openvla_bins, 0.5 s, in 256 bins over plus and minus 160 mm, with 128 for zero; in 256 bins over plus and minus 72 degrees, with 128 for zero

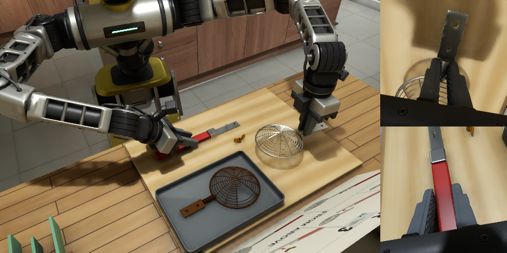R 0 34 802, 71 19 68, 48 58 -66, 23. L 297 5 763, 5 73 69, 34 63 -69, 11. Base. Camera 1468, -5 -73 -69

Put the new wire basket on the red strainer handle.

128 128 128 128 128 128 1 97 114 135 132 195 192 0 128 128 128
